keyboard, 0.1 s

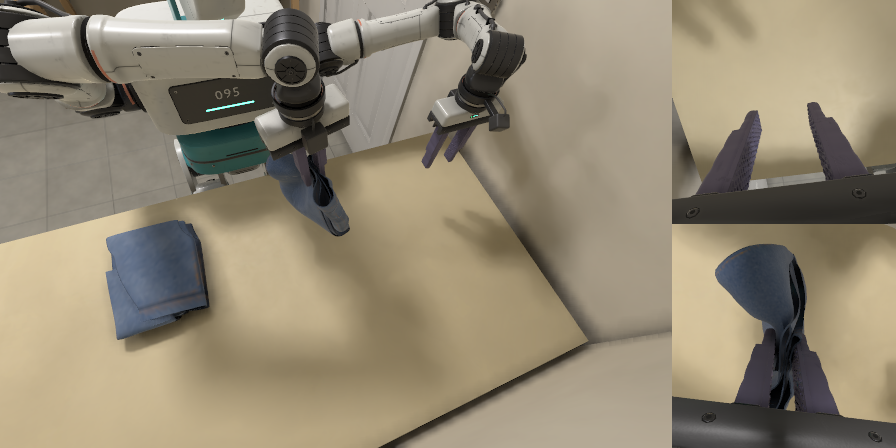R 0 492 355, 12 99 6, 86 -13 49, 17. L 286 569 475, 0 100 0, -93 0 -37, 50. Base. Camera 1521, 8 89 46, 100 -9 0

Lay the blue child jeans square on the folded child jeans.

R> a6 r4 s2 q2 x8
